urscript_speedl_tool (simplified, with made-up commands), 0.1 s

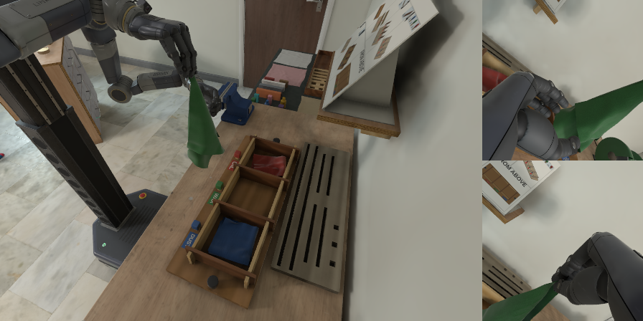R -114 261 522, 42 86 -28, 86 -48 -19, 0, tips 13 43 124, 20 50 126, 3 49 126, -12 47 121, -28 49 109. L -126 463 676, -16 0 -99, -99 0 16, 42, tips 15 -18 125, 21 -75 126, 4 -76 126, -13 -76 122, -28 -78 109. Base. Camera 720, 1 74 68, 100 -1 0

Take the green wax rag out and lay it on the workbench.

right: speedl(in_tool([-0.006, -0.009, -0.006, 0.14, 0.25, -0.20]), a=5)
right: rq_move(254)
right: set_thumb([0.000, 0.000, 0.000])
right: set_index([0.000, 0.000, 0.000])
right: set_middle([0.000, 0.000, 0.000])
right: set_ring([0.000, 0.000, 0.000])
right: set_little([0.000, 0.000, 0.000])
left: speedl(in_tool([-0.012, -0.008, 0.014, -0.07, 0.05, 0.00]), a=5)
left: rq_move(143)
left: set_thumb([0.000, 0.000, 0.000])
left: set_index([0.000, 0.000, 0.000])
left: set_middle([0.000, 0.000, 0.000])
left: set_ring([0.000, 0.000, 0.000])
left: set_little([0.000, 0.000, 0.000])
set_base([0.000, 0.000, 0.00])
